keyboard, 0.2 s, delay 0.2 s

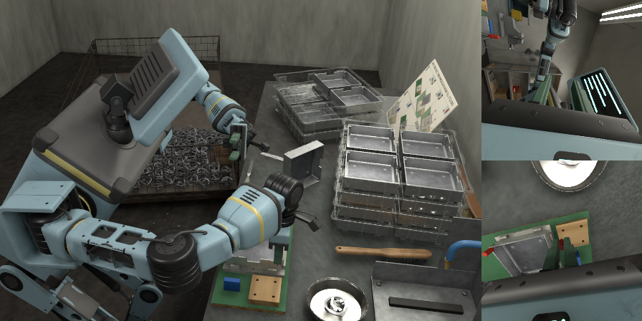R 99 873 899, -1 100 -1, -15 -1 -99, 10. L -19 746 1209, -15 -31 -94, 4 -95 31, 40. Base. Camera 989, 0 54 84, 100 0 0

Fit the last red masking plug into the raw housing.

R> d2 f7 w8 x10
